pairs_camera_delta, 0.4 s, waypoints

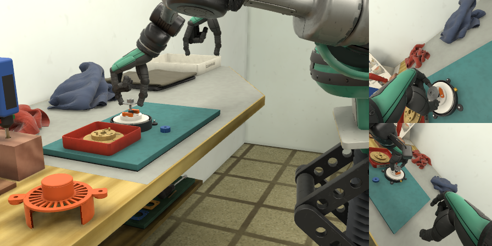R 49 -204 1246, 1 96 28, -100 -1 9, 44, tips 15 6 125, 15 87 125, 7 43 74, -10 40 66, -22 39 60. L -134 -56 1082, 0 96 27, 96 7 -28, 21, tips 15 -21 124, 15 -71 125, 6 -43 71, -10 -41 63, -21 -40 57. Base. Camera 339, -2 -96 -28

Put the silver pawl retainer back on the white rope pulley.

R: position x=+0 y=+0 z=+0 grip=+1 thumb thumb_x=+0 thumb_y=+0 thumb_z=+0 index index_x=+0 index_y=+0 index_z=+0 middle middle_x=+0 middle_y=+0 middle_z=+0 ring ring_x=+0 ring_y=+0 ring_z=+0 little little_x=+0 little_y=+0 little_z=+0 | L: position x=+0 y=+10 z=+3 rotation rx=-0.1 ry=+0.0 rz=+0.0 grip=-15 thumb thumb_x=+0 thumb_y=-3 thumb_z=-1 index index_x=+0 index_y=+3 index_z=-1 middle middle_x=+0 middle_y=+0 middle_z=+0 ring ring_x=+0 ring_y=+0 ring_z=+0 little little_x=+1 little_y=+0 little_z=+0 | base forward=+0 left=+0 turn_left=+0.0
